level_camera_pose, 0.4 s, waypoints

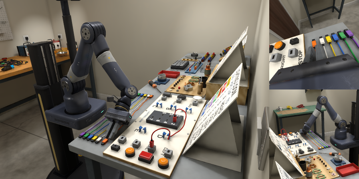R -138 494 712, -40 57 -71, -87 0 49, 12. Base. Camera 511, -2 37 93, 100 6 0
R465624428460557429413500549012 B500500500

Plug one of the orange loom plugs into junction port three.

R465624428460557429413500549021
